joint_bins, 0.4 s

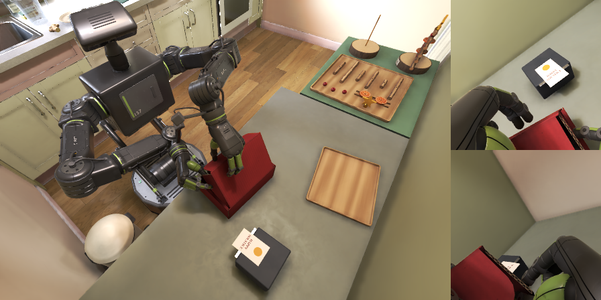R joints 100 27 -106 117 -164 104 0, 572 -91 911, 90 31 -30, 37 -92 14, 0, tips 15 39 124, 17 52 125, 6 45 63, -10 43 56, -22 42 51. L joints 113 11 -90 71 82 -75 62, 583 -35 970, 0 -16 -99, -100 6 -1, 54, tips 15 -9 125, 24 -78 125, 6 -78 125, -10 -40 66, -21 -39 60. Torso joints 211. Base. Camera 844 -275 1534, -42 41 -81, 74 68 -4

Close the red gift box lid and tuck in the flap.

128 128 128 128 128 128 128 0 128 128 128 128 128 128 128 128 128 128 128 128 128 128 128 123 101 133 67 153 101 85 103 128 124 128 128 128 128 128 128 128 128 128 128 128 128 128 128 128 128 128
